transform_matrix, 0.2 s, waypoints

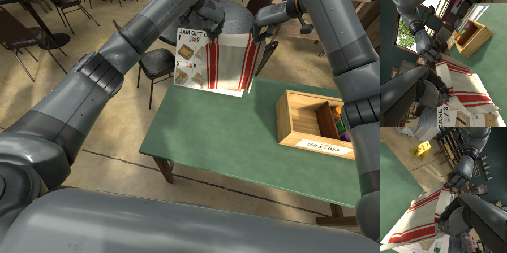R 756 -168 347, 39 -1 -92, 19 98 8, 0, tips 16 40 123, 24 48 124, 6 49 125, -14 42 56. L 757 11 349, 40 0 -92, -18 98 -8, 0, tips 16 -42 123, 24 -55 124, 6 -52 125, -14 -42 56. Base. Head 8 58. Camera 119 9 666, 52 7 -85, 14 -99 0
right matrix: -0.899 0.189 0.394 0.756 0.203 0.979 -0.006 -0.168 -0.387 0.075 -0.919 0.347; gripper: 0.000; thumb: 0.016 0.040 0.123; index: 0.024 0.048 0.124; middle: 0.006 0.049 0.125; ring: -0.014 0.042 0.056
left matrix: -0.899 -0.178 0.401 0.757 -0.194 0.981 0.001 0.011 -0.393 -0.077 -0.916 0.349; gripper: 0.000; thumb: 0.016 -0.042 0.123; index: 0.024 -0.055 0.124; middle: 0.006 -0.052 0.125; ring: -0.014 -0.042 0.056
base: 0.000 0.000 0.000
head: 0.139 1.012

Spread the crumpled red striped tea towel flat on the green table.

right matrix: -0.899 0.191 0.395 0.756 0.204 0.979 -0.008 -0.169 -0.388 0.073 -0.919 0.345; thumb: 0.021 0.071 0.108; index: 0.022 0.032 0.117; middle: 0.006 0.032 0.115; ring: -0.013 0.042 0.057
left matrix: -0.898 -0.181 0.401 0.757 -0.196 0.981 0.006 0.013 -0.394 -0.073 -0.916 0.347; thumb: 0.022 -0.074 0.106; index: 0.023 -0.040 0.117; middle: 0.006 -0.033 0.114; ring: -0.013 -0.042 0.056
head: 0.137 1.012
